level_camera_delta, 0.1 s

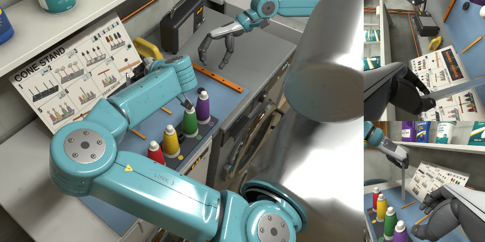R 96 632 712, -22 81 -54, -97 -15 18, 35, tips 15 22 124, 22 72 125, 4 72 125. L -138 588 575, -74 67 3, -3 0 -100, 4, tips 17 -32 125, 16 -58 125, 7 -45 62. Base. Camera 859, 0 79 61, 100 0 0

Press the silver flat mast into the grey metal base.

R486498477485511503501t500500501i500500501m500500500 L521498505500518500496t501486496i502512496m500500501 B500500500
